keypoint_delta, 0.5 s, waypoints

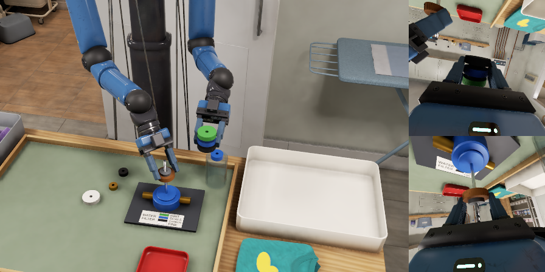R -100 980 1019, 38 71 -60, 85 0 53, 52. L 20 888 1058, -20 35 -92, 98 0 -21, 53. Base. Camera 1134, 1 64 77, 100 -1 0

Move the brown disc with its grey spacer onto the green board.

R496421499508501505492500495 L500500500491500502509500498 B500500500
